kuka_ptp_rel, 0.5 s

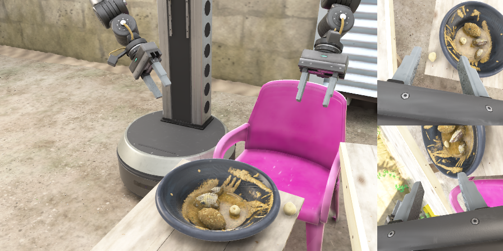R joints 48 -15 -103 41 -9 -5 -31, 509 241 700, 29 71 -64, -21 -61 -77, 52. L joints -3 65 -31 70 -13 5 -115, 447 639 713, 66 -6 -75, -8 -100 1, 55. Torso joints 769. Camera 1350 746 1101, -79 -40 -47, -44 90 -2

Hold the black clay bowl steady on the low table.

R: PTP_REL {A1 0.46, A2 -2.98, A3 -0.86, A4 -5.22, A5 -1.10, A6 2.37, A7 3.64}
R: GRIP(49.0)
L: PTP_REL {A1 1.23, A2 -0.08, A3 -0.23, A4 -1.10, A5 -0.93, A6 0.58, A7 -0.26}
SET_torso({t1 -1.0})
